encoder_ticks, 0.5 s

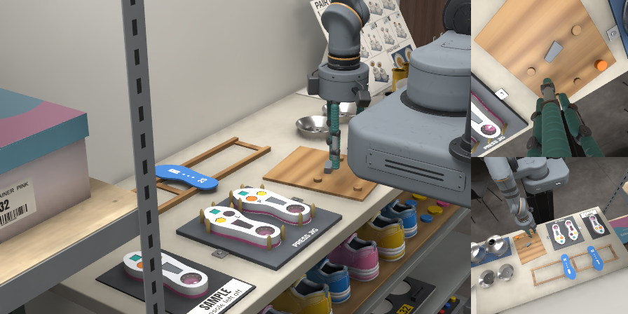R joints 84 -83 42 135 3 4 -13, 341 -156 68, 0 0 -100, 14 -99 0, 33. Torso joints 877. Camera -386 1154 740, 55 -73 -41, -80 -60 -2
3000,1099,2525,3588,2080,2088,1902,33,877

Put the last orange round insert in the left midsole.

3138,1197,2562,3501,2022,2151,1833,33,877
